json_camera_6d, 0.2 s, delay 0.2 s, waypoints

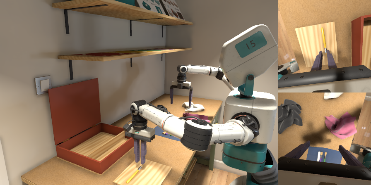R 310 82 1491, 1 97 25, 87 11 -49, 128. L 6 315 931, 2 97 25, -86 -11 49, 19. Base. Camera 596, -1 -97 -25
{"right": {"position": [0.310, 0.082, 1.491], "rotation": [0.498, -0.218, 0.839, 0.867, 0.112, -0.485], "gripper": 0.128}, "left": {"position": [0.006, 0.315, 0.931], "rotation": [-0.503, 0.229, -0.834, -0.864, -0.113, 0.490], "gripper": 0.019}, "base": [0.000, 0.000, 0.000]}

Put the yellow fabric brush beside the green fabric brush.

{"right": {"position": [0.310, 0.082, 1.490], "rotation": [0.502, -0.209, 0.839, 0.865, 0.119, -0.488], "gripper": 0.128}, "left": {"position": [-0.012, 0.360, 0.910], "rotation": [-0.494, 0.221, -0.841, -0.869, -0.113, 0.481], "gripper": 0.019}, "base": [0.000, 0.000, 0.000]}
